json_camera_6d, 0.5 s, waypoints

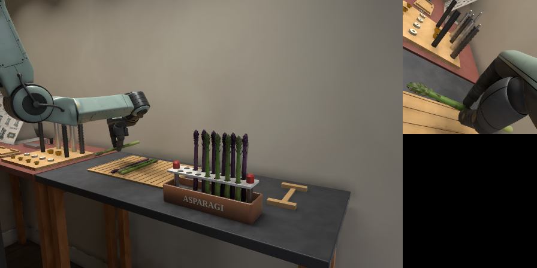R -344 49 1193, -14 89 44, -61 -42 67, 0, tips 19 43 148, 22 68 151, 8 53 78, -13 50 69. Base. Camera 354, 0 -98 -18
{"arm": {"position": [-0.344, 0.049, 1.193], "rotation": [-0.783, 0.174, -0.597, -0.606, -0.423, 0.673], "gripper": 0.000, "thumb": [0.019, 0.043, 0.148], "index": [0.022, 0.068, 0.151], "middle": [0.008, 0.053, 0.078], "ring": [-0.013, 0.050, 0.069]}, "base": [0.000, 0.000, 0.000]}

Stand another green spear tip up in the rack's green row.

{"arm": {"position": [-0.317, 0.032, 1.154], "rotation": [-0.917, 0.136, -0.374, -0.361, -0.680, 0.638], "gripper": 0.000, "thumb": [0.021, 0.050, 0.147], "index": [0.023, 0.061, 0.148], "middle": [0.008, 0.053, 0.078], "ring": [-0.013, 0.051, 0.069]}, "base": [0.000, 0.000, 0.000]}
